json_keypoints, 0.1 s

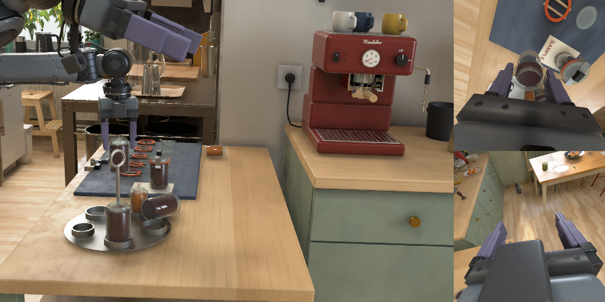R 526 -291 1249, 93 -9 -36, -10 -100 1, 94. L 324 320 941, 0 0 -100, 96 28 0, 57. Base. Camera 568 -961 1302, 3 96 -28, 100 -1 4
{"right": {"points": [414.8, -280.1, 1292.3, 531.8, -234.5, 1248.8, 520.6, -348.0, 1249.4]}, "left": {"points": [323.2, 320.1, 1061.3, 360.9, 331.0, 941.5, 286.6, 309.2, 941.1]}, "base": [0.0, 0.0, 0.000]}

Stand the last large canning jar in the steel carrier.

{"right": {"points": [415.1, -279.8, 1292.5, 532.0, -234.2, 1249.1, 520.9, -347.7, 1249.7]}, "left": {"points": [320.9, 295.8, 1059.4, 357.5, 300.2, 939.6, 285.4, 291.2, 939.2]}, "base": [0.1, 0.0, 0.000]}
